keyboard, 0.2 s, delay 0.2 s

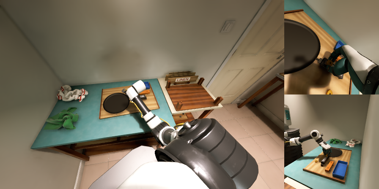R -59 618 549, 0 100 0, -29 0 96, 17, tips 16 30 124, 23 63 125, 6 62 124, -10 42 56, -22 42 51. Base. Head -38 47. Camera 1493, 1 74 68, 100 -1 0

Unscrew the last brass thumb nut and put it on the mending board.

> f1 q22 x15
